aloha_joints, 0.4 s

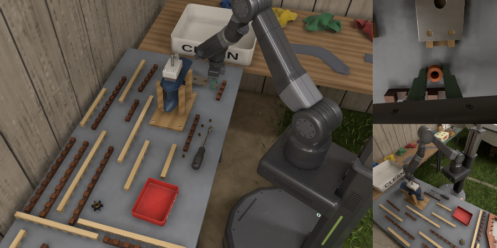R joints 12 60 78 0 42 -36, 586 -175 16, 0 0 -100, 41 -91 0, 25. Torso joints 439. Base. Camera -104 866 1115, 43 -52 -74, -77 -64 0
[0.204, 1.039, 1.367, -0.002, 0.738, -0.620, 0.23, 0.439, 0.000, 0.000, 0.000]

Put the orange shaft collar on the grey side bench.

[0.203, 1.038, 1.368, -0.001, 0.737, -0.620, 0.36, 0.439, 0.000, 0.000, 0.000]
